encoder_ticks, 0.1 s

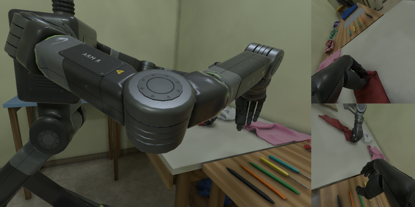R joints 69 40 -54 81 84 -72 -26, 570 -181 942, 0 0 -100, 53 85 0, 37, tips 15 21 124, 21 73 125, 4 73 125, -12 73 122, -28 75 109. L joints 72 27 -74 54 99 -60 -54, 608 144 817, -1 3 -100, -34 94 4, 1, tips 14 -35 125, 22 -50 126, 4 -52 126, -13 -47 122, -27 -49 109. Torso joints 281. Base. Camera 236 -663 1139, 13 96 -26, 99 -12 4
2830,2500,1433,2974,3001,1227,1757,37,15,21,124,21,73,125,4,73,125,-12,73,122,-28,75,109,2866,2351,1202,2658,3176,1363,1437,1,14,-35,125,22,-50,126,4,-52,126,-13,-47,122,-27,-49,109,281,0,0,2048

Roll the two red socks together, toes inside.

2830,2499,1433,2973,3001,1227,1757,37,15,21,124,21,73,125,4,72,125,-12,72,121,-27,76,109,2862,2356,1204,2659,3177,1362,1432,0,19,-71,108,19,-30,117,5,-41,120,-13,-47,122,-27,-49,109,281,0,0,2048
